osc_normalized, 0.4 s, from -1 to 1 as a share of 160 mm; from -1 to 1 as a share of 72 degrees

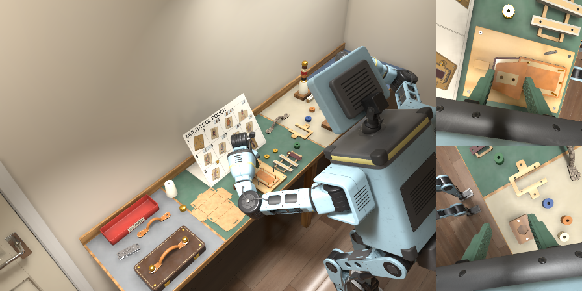R 504 -299 1023, 6 32 -95, 98 -20 -1, 60. L 567 198 889, 1 -34 -94, -100 -6 1, 48. Base. Camera -365 1059 2213, 59 -43 -68, -66 -74 -11

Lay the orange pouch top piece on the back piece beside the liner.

[0.003, -0.003, 0.005, 0.000, 0.000, 0.000, -0.10, 0.016, -0.009, -0.051, 0.000, 0.000, 0.000, 0.23, 0.000, 0.000, 0.000]
